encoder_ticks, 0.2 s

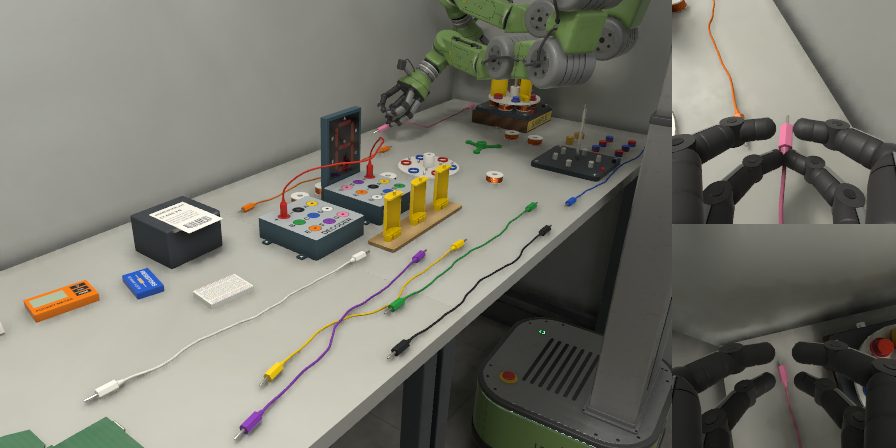R joints 8 13 75 15 95 135 -51, 551 -403 152, -16 -53 -83, -96 28 0, 12, tips 18 -14 131, 18 14 130, -18 16 146, -18 -16 147. L joints -35 16 55 20 92 120 -36, 590 61 70, 32 66 -68, 90 -44 0, 12, tips 18 14 131, 18 -14 130, -18 -7 144, -18 7 144. Torso joints 671. Base. Camera -283 1494 560, 53 -73 -43, -81 -59 0
2138,2198,2905,2222,3130,3579,1467,12,18,-14,131,18,14,130,-18,16,146,-18,-16,147,1648,2227,2672,2281,3096,3415,1640,12,18,14,131,18,-14,130,-18,-7,144,-18,7,144,671,0,0,2048

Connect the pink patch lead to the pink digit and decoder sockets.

2110,2196,2871,2223,3076,3552,1513,12,18,-14,130,18,14,130,-18,16,146,-18,-15,146,1667,2244,2711,2282,3163,3456,1581,12,18,14,130,18,-14,130,-18,1,141,-18,-1,141,671,0,0,2048
